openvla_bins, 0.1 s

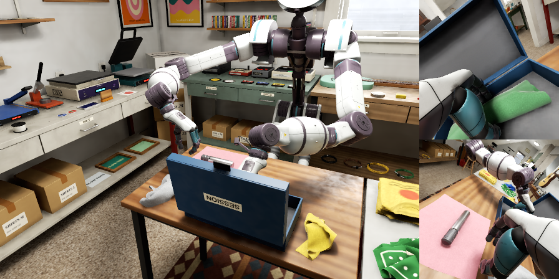R -97 34 1217, 2 91 42, 84 21 -50, 44, tips 21 26 153, 30 90 155, 6 90 154. L 104 224 955, -3 95 31, 49 -25 84, 66, tips 22 -15 154, 30 -101 154, 5 -101 154. Base. Camera 1456, -2 -91 -42

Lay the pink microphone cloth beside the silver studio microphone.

128 128 128 128 128 128 95 128 128 128 128 128 128 128 128 128 129 122 126 131 128 126 141 128 128 128 128 128 128 128 128 128 128 128 128
